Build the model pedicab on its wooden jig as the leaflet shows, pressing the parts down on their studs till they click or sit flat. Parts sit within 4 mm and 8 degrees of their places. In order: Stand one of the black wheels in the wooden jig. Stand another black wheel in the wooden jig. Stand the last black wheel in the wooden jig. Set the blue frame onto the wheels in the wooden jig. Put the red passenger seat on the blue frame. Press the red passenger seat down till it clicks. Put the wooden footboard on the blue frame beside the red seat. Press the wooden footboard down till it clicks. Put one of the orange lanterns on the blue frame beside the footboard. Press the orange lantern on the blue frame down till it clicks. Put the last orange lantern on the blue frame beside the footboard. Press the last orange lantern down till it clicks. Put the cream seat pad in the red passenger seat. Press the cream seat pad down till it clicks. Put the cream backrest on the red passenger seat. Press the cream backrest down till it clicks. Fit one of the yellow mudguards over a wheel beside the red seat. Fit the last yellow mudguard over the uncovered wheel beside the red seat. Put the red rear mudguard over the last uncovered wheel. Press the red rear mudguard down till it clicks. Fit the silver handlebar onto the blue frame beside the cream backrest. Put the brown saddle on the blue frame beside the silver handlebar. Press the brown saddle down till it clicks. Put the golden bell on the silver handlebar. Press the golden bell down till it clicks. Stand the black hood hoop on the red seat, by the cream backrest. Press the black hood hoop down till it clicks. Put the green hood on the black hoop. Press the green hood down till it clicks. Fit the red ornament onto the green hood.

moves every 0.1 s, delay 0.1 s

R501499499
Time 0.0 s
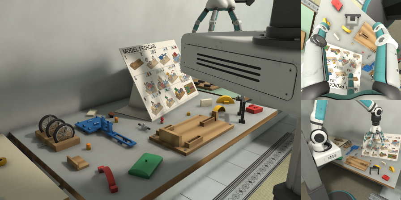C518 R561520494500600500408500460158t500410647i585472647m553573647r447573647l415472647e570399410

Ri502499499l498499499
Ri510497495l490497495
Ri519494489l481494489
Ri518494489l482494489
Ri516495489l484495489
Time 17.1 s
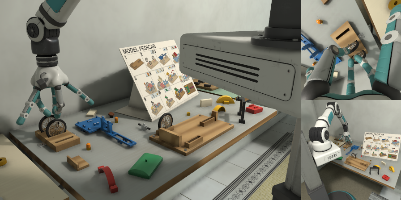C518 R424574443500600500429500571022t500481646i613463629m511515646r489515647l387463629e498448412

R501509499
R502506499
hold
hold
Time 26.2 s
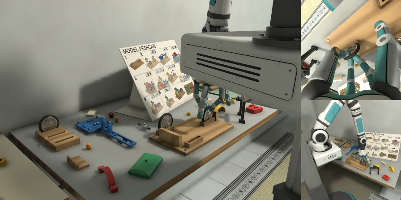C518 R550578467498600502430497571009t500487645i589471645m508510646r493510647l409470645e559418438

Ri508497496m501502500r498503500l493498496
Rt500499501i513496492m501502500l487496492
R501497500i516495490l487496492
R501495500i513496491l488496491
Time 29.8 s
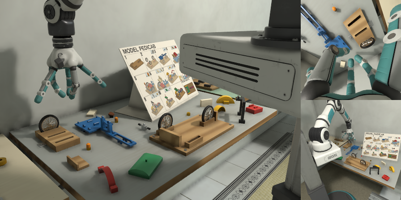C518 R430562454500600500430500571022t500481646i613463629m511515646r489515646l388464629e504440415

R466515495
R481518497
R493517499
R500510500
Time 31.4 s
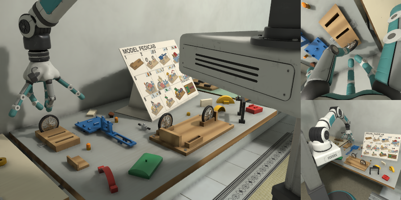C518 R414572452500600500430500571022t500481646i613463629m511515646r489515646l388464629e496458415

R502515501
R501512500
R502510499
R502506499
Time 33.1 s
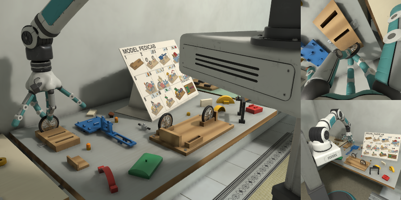C518 R415579452500600500430500571008t500488648i613463629m507509648r493510647l388464629e495463416

Rt500530476i494502505m484479479r517477480
Ri494502505l506502505
Ri494502505m485479481l506502505
Rt500528478i494502505l506502505
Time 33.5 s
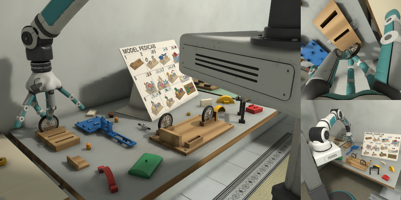C518 R415580452500600500430500571004t500491646i606466635m506508646r494508646l394466635e494464416

Ri494502504l506502504
Ri494502504l506502504
Ri495502503l505501503
R501497499i494502504l506502503
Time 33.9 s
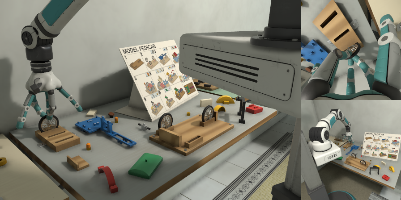C518 R415580452500600500430500571004t500491646i599468640m506508646r494508646l401468640e494464416

R501493499e498499500
R501488500i496501502r515477481l504501502e499493500
R501482500l505501502e499487500
R502478500e499483499
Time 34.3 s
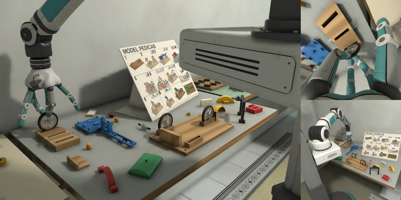C518 R415576452500600500430500571004t500491646i593470644m506508646r494508646l407470643e494461416

R502474499i498501501r515477480e500480499
R502478499e499484499
R501481499e499487499
R501484500i498501501e498489500
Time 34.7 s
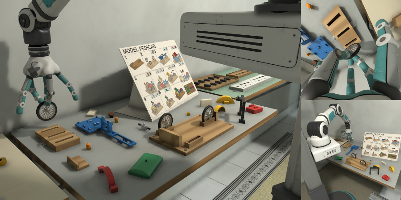C518 R415567452500600500430500571004t500491646i592470644m506508646r494508646l411470645e495452416

R501481500e498486500
R502479499e499483500
R502481499e499485499
R502484499e498488500
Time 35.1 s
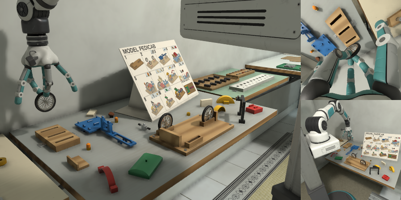C518 R415559452500600500430500571004t500491646i590471645m506508646r494508646l411470645e495445416

R502481500e498486500
R501479500e499485500
R502482499i499500500m486478480r514477480e498487500
R502482499e498486499
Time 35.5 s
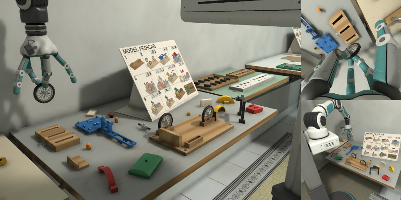C518 R415551452500600500430500571004t500491646i590471645m506508646r494508646l411470645e495437416

R502480499e498484499
R501479499e499484499
R501481499e498487500
R502481500e498486500
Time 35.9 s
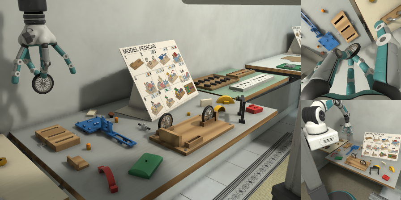C518 R415544452500600500430500571004t500491646i589471645m506508646r494508646l411470645e495429416

R502480500e499485500
R502482500e499487500
R502484499e498489499
R502486499e498490500
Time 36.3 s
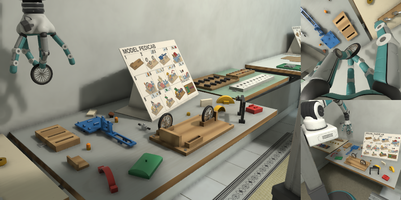C518 R415536452500600500430500571004t500491646i589471645m506508646r494508646l411470645e495422416

R501489499e497493500
hold
hold
hold
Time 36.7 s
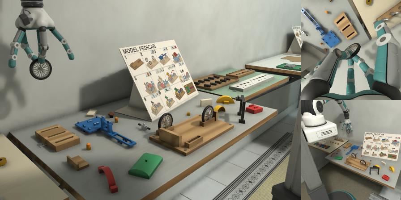C518 R415533452500600500430500571004t500491646i589471645m506508646r494508646l411470645e494417416

hold
hold
R515501497501500500500
R529504494
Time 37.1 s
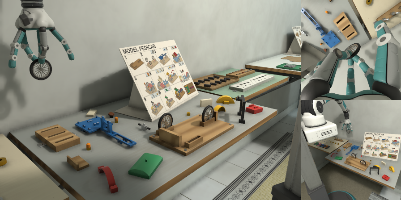C518 R415533452500600500430500571004t500491646i589471645m506508646r494508646l411470645e494417416

R541506491502500502500
R547508490r513476480
R550509488502500502500
R551510489502500502500
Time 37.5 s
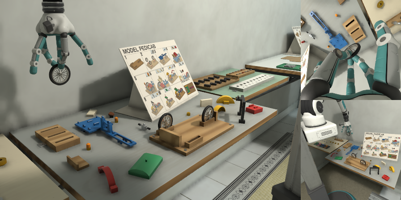C518 R433537449498600502430497571004t500491646i589471645m506508646r494508646l411470645e499404415

R552510489502500501500
R552510489502500501500
R552509488501500502500
R552509488501500502500
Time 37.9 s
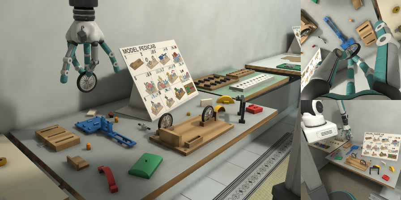C518 R454542444495600506430492571004t500491646i589471645m506508646r494508646l411470645e504393415

R552510489501500502500
R549510489500500502500
R534506492
R518502496
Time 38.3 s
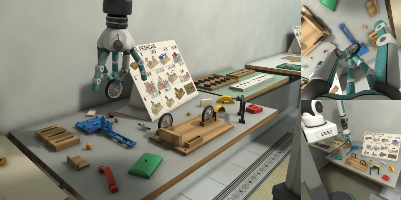C518 R475547439492599506430490571004t500491646i589471645m506508646r494508646l411470645e509388418

R510501498501500500500
R510501498
R510501498500500501500
R511501498
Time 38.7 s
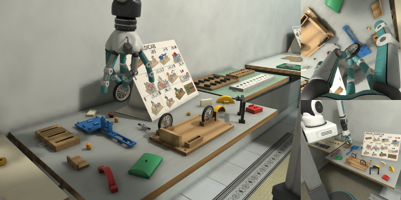C518 R480548438491599507430489571004t500491646i589471645m506508646r494508646l411470645e510388418

R511501498
R510500498m487477480
R509501497500500501500
R510501496
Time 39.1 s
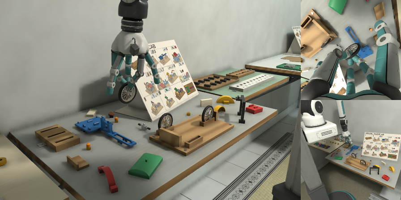C518 R484548438490599507430488571004t500491646i589471645m506508646r494508646l411470645e511387420

R513501497501500501500
R526504495502500501500
R543508492503500501500
R552510490504500501500
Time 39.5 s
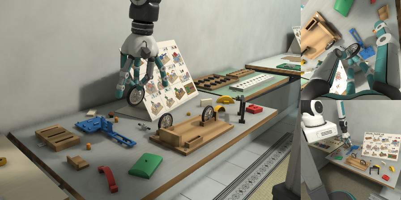C518 R492550436489599508430486571004t500491646i589471645m506508646r494508646l411470645e512387421

R552510488504500501500
R551511488503500501500
R551513489502501501500
R550515489502501502500
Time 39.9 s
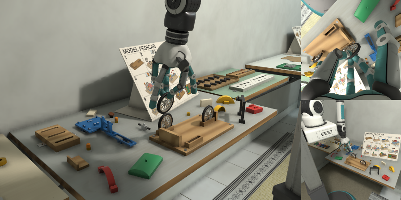C518 R514555431487598513431482570004t500491646i589471645m506508646r494508646l411470645e514391428

R548518489502500502500
R539521491502500501500
R528523494502500501500t500527479r512475480
R515522496
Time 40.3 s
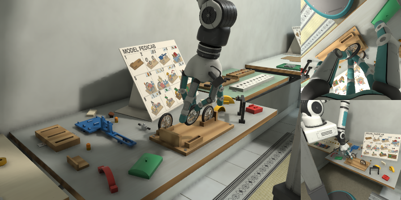C518 R532564427485598516431478569004t500491646i589471645m506508646r494508646l411470645e519405443

R506519498
R502512499
hold
hold
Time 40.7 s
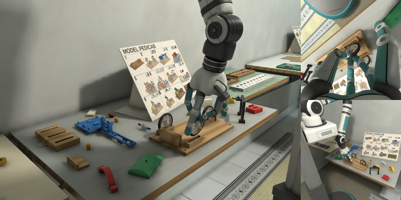C518 R535571426485597516431477569004t500490646i589471645m506508646r494508646l411470645e520416448

hold
R501503501500499500500
R500507502499499499500
R501507501499499499500
R501504500
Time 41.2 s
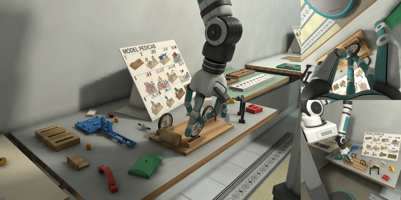C518 R534573427485598516431478569004t500490646i589471645m506508646r494508646l411470645e520418448

R502502498
R503501498500500500500
R500500501496500496500
R496500505492500492500
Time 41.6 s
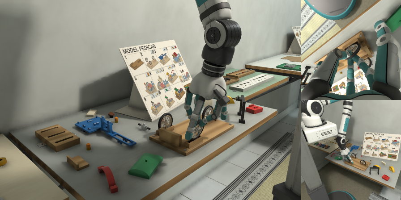C518 R535574427485598515430479568004t500490646i589471645m506508646r494508646l411470645e520419449

R494501507490500490500
R494502506491500491500
R497500504494500495500
R500499501498500498500
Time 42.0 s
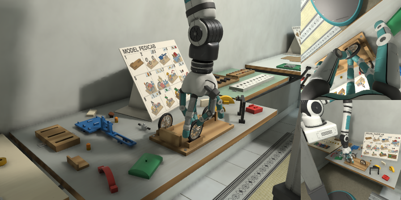C518 R533575429498600503429497570004t500490646i589471645m505508646r494507646l411470645e519414446

hold
hold
hold
hold
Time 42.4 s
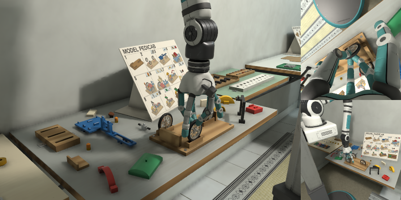C518 R532575429500600501429499570004t500490646i589471645m505508646r494507646l411470645e519413446

R501500499
hold
Rm488477481
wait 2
R501502500
R501504500
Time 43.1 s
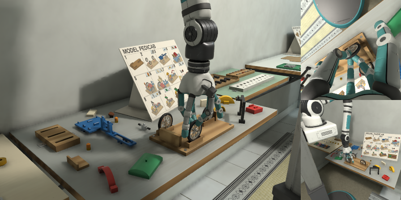C518 R532575429500600501429499570004t500490646i589471645m506508646r494507646l411470645e519413446

R501505500
R501504499
R501502499
hold
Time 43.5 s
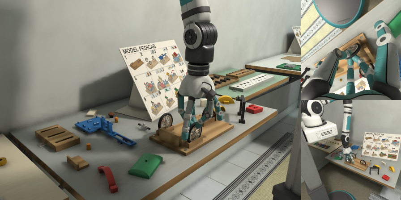C518 R532577429500600501429499570004t500490646i589471645m506508646r494507646l411470645e518416446

hold
Rt499522484m491482486r510482486
Rt500508496m497494496r503493496
Rt500499500m500501500r499500500
Rr500501500
Rt500500499m500500499r500500499
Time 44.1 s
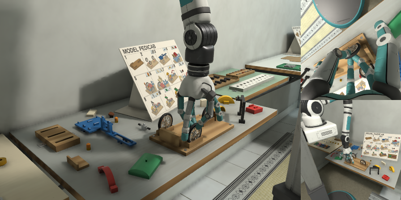C518 R532578429500600501429499570007t500488647i589471645m506509646r493509647l411470645e518416446

Rt500500499m500500499r500500499
Rt500498499m501502499r498502499
Rt500497499m502502500
Rr498502500
Ri508497496m501502501r499502501l492498496
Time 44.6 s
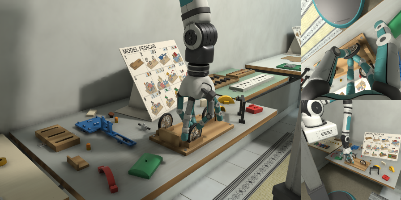C518 R532578429500600501429499570012t500485646i589471645m508511646r491511645l411470645e518416446

Rt500499501i515495491m501502501r499502501l487496493
R501497500i516495490l487496492
R501495500i514496490l487496491
Ri510497492m501501500r500501500l489497492
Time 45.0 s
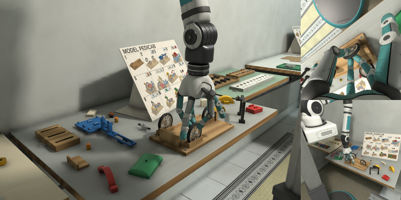C518 R532577429500600501429499570016t500484647i604466637m509513646r490512646l399467638e518415446

Ri507498494l492498494
Rl495498496
hold
R502498499t500498500i501499499m501501500r499502500l498499498
R502492499t500496500m502503500r498504500
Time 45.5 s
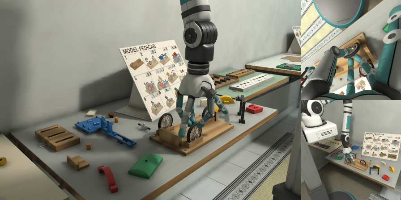C518 R532576429500600501429499570017t500484647i612464630m510513646r490513646l388463630e518415446

R501486500
R501479500
R499475500500502500500
R489473504500510500500
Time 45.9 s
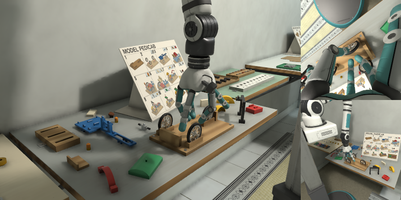C518 R532571429500600501429499570024t500480647i612463629m511516646r489516646l387463629e519409445

R476474509500519500500
R464482513499525500500
R456492516499527501500
R454498518500527501500
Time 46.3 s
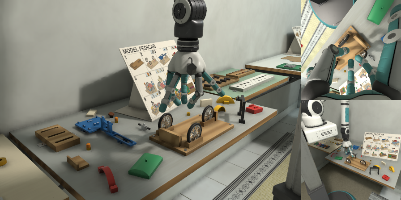C518 R522561433500600501448500585025t500480647i612463629m512516646r488517646l387463629e518397437

R455501518500527500500
R458502516500526500500
R461502515500524500500
R460502515500524500500
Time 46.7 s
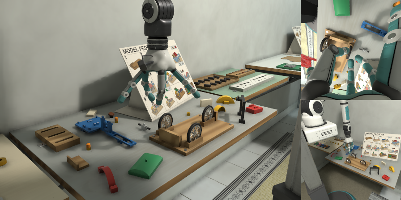C518 R502561440500600500486500599025t500480647i612463629m512516646r488517646l387463629e513398432

R457502516500526501500
R455503517500527501500
R455504517500527500500
R456506517501527500500
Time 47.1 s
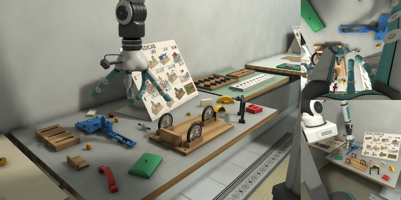C518 R483563448500600500524500597025t500480647i612463629m512516646r488517646l387463629e508403429

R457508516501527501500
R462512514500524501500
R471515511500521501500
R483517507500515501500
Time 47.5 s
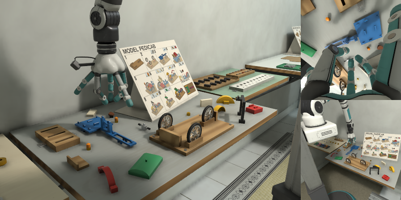C518 R464567455501600500559500580025t500480647i612463629m512516646r488517646l387463629e503413428

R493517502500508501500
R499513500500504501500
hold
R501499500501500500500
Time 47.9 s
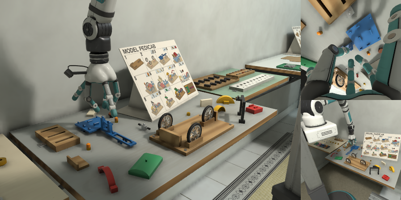C518 R459574457500600499571500570025t500480647i612463629m512516646r488517646l387463629e501422429

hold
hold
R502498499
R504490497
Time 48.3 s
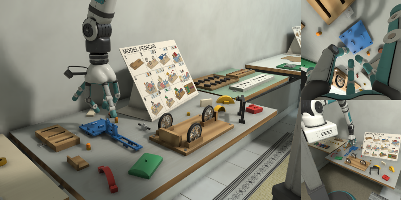C518 R459574457500600500571500570025t500480647i612463629m512516646r488517646l387463629e501422429

R506483495
R511488488
R516499483500501500500
R512509487
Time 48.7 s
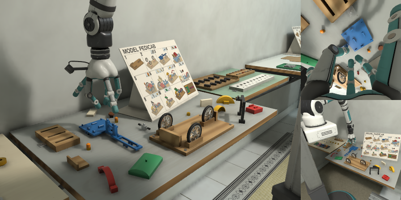C518 R462570454500600500571500570025t500480647i612463629m512516646r488517646l387463629e501417428

R506513495
R502510499
hold
hold
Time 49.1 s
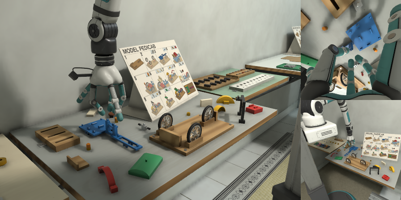C518 R465575451500600500572499569025t500480647i612463629m512516646r488517646l387463629e500419427

hold
hold
R502510500
R502521500500500501500
R502522499
